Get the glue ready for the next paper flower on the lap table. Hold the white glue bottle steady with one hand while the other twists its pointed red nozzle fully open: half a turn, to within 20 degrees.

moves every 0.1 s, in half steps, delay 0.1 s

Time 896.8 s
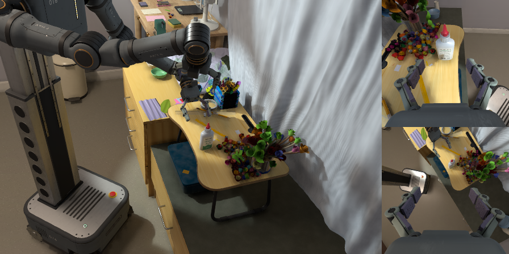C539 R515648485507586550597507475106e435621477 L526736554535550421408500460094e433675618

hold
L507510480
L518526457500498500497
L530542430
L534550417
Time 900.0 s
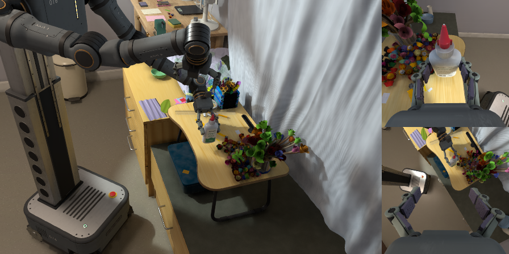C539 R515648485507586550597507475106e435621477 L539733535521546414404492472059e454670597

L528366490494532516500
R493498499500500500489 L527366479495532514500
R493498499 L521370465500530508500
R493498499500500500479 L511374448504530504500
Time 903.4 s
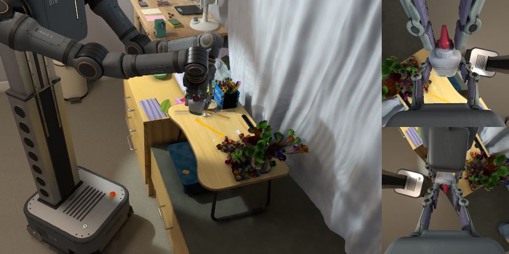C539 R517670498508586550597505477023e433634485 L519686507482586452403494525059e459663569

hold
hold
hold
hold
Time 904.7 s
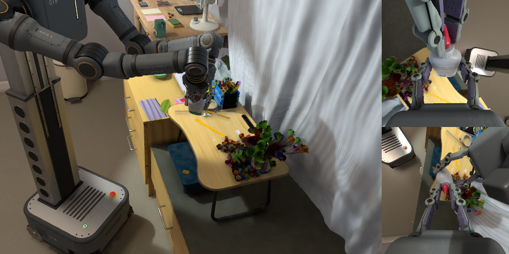C539 R517670498507586550568459561020e433634485 L519685507482586453403494525059e459662569

R494498500489372426500
R494496500489372426500
R494496500489372426500
R494496500489372426500
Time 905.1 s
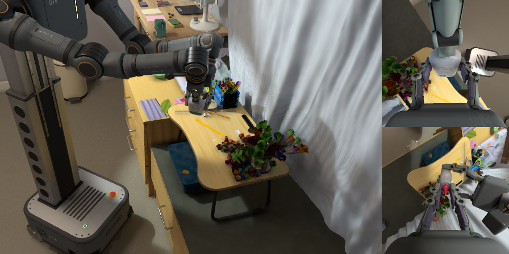C539 R517670498507586550502450587020e433634485 L519686507482586453403493525059e459662568

R494498500489372426500
R494498500489374426500
R494498500491386433500
R496496499490402442500
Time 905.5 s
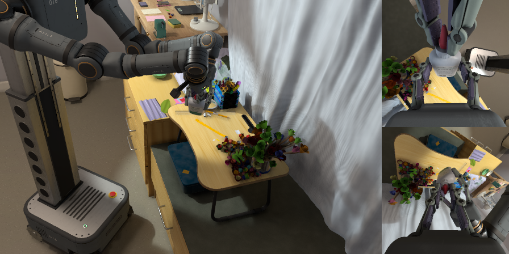C539 R517670498507586550421474556020e433634485 L519686507482586453403494525059e459663568

R496496499494434462500
R496496499496464478500
hold
hold
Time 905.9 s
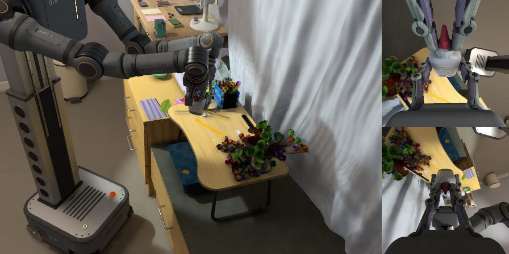C539 R517670498507586550403495524020e433634485 L519685507482586452403494525059e459662568

hold
hold
R494498500500500500514
hold
hold
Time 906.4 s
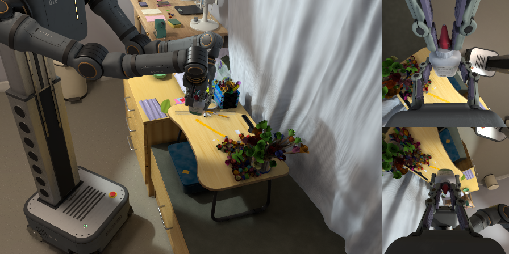C539 R517670498507586550403495523021e433634485 L519686507482586453403494525059e459662568

hold
hold
hold
R495484493500500500511
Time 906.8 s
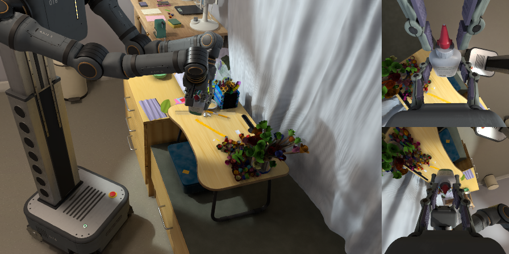C539 R517670498507586550403495523034e433634485 L519686507482586453403493525059e459662568

R492460479
R490432464500500500531 L501498501496498496500
R488416454 L509498505490492493500
R488412451500500500540 L519500512480486490500
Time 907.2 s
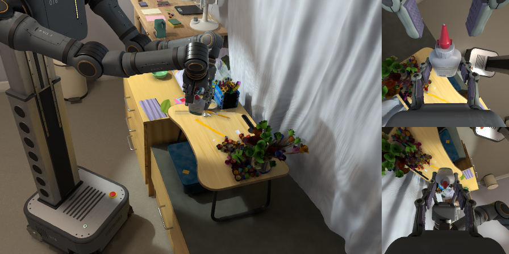C539 R517662493507586550403495523061e434631482 L519686507484585451403495524059e459663569

R488418454 L529502518471480487500
R488432465500500500532 L538508521462476485500
R489448474 L544514520460474485500
R492466485 L553516516458474484500
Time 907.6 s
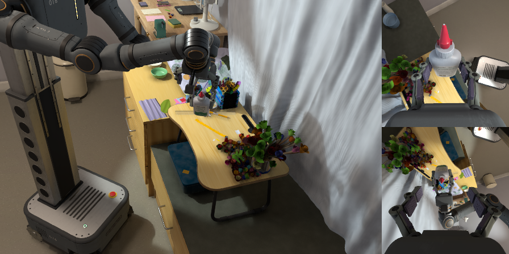C539 R516651487507586550403495523106e435625479 L524687510495578437401504514059e457667577

L566514511457476485500
L581500508455478487500
L597476512454480491500
L588468528459478495500
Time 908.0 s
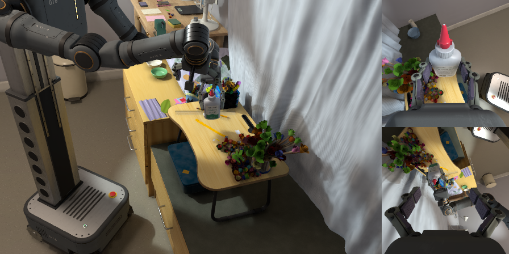C539 R515648485507586550403495523106e435623477 L537688512510558419401513498059e457669588

R494498500 L558478552465472500500
L515518567476470506500
L477560568485472508500
L458596559493476510500
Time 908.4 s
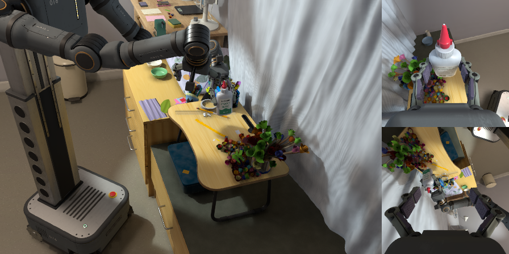C539 R516648486507586550403495523106e435623477 L544689521522545413402510481059e454670598

L456620549499480510500
L465630541500482508500
L475636537500484508500
L483638533500486508500
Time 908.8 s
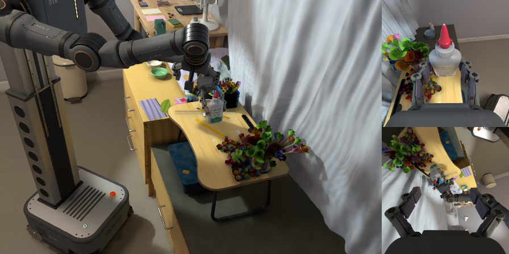C539 R515648485507586550403495523106e435623477 L538710528528545415405504470059e445675603

L487640529503486508500
L489636525505486507500
L485626519506488505500
L484610515506490505500
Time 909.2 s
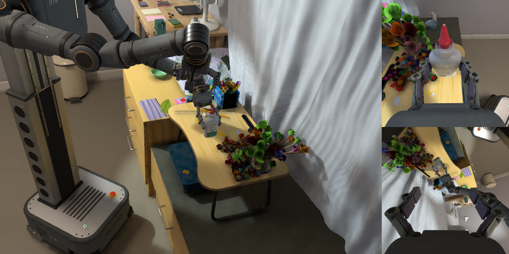C539 R515648486507586550403495523106e435623477 L537732533533547418407500463059e444676599

L482592511506492505500
L483570507504494504500
L489548503
L493530502
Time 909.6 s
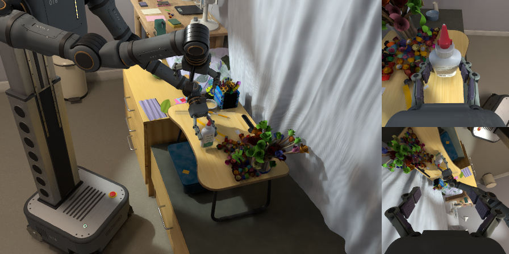C539 R515648486507586550403495523106e435623477 L534746534534549420408499460059e447675595

L496518502
L496510499
hold
L496500499
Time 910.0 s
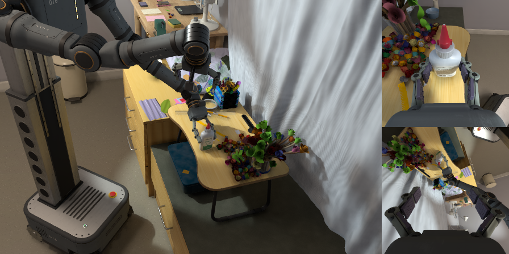C539 R515648486507586550403495523106e435623477 L535749534535550420408499460059e449674593

hold
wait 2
L497500500500498500522
hold
hold
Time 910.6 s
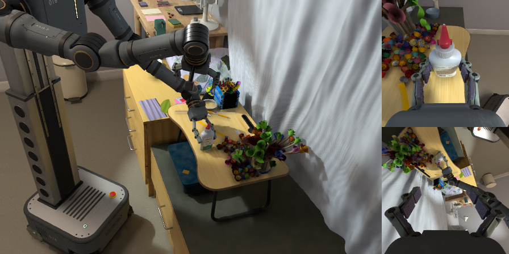C539 R515648486507586550403495523106e435623477 L534749534535550421409500459061e449674593

L496498499500500500500
hold
hold
L492490512500500500510
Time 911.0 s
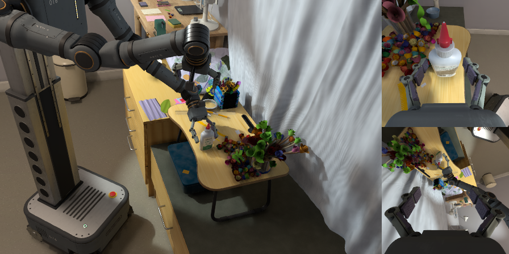C539 R515648485507586550403495523106e435623477 L534749534535550421409500459081e448674593

L485478529
L476464554500500500509
L464450576
L457440590
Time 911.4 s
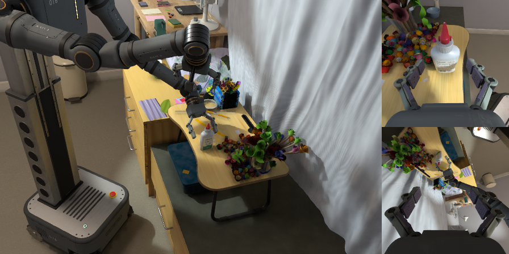C539 R515648485507586550403495523106e435623477 L532745541535550421409500459095e442677602

L454436596
L457438590
L462446578
L470460557
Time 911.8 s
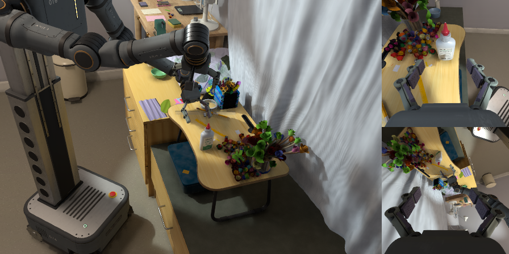C539 R515648486507586550403495523106e435622477 L525736556535550421409500459095e432675620

hold
hold
L496494502
hold
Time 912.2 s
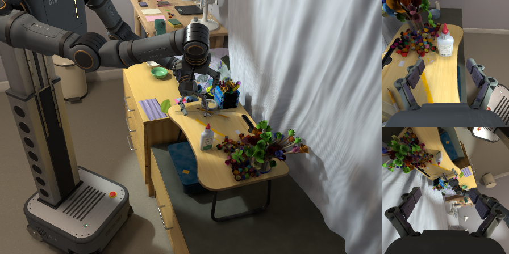C539 R515648486507586550403495523106e435622477 L523733560535550421409499459095e430673625

hold
hold
hold
hold
hold
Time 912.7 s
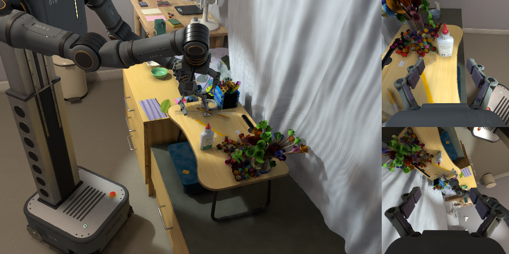C539 R515648486507586550403495523106e435622477 L523733560535550421409499459095e430673625

hold
hold
hold
hold
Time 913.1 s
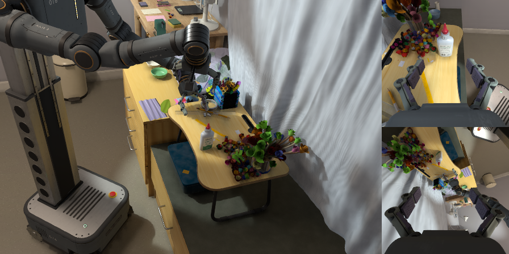C539 R515648486507586550403495523106e435622477 L523733560535550421409499459095e430673625

hold
hold
hold
hold
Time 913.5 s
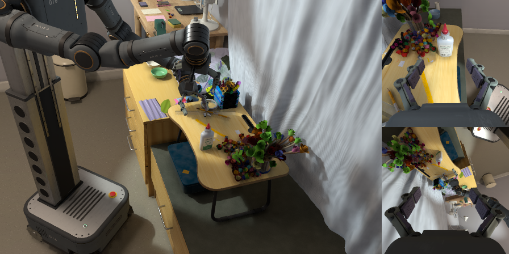C539 R515648486507586550403495523106e435622477 L523733560535550421409499459095e430673625

done
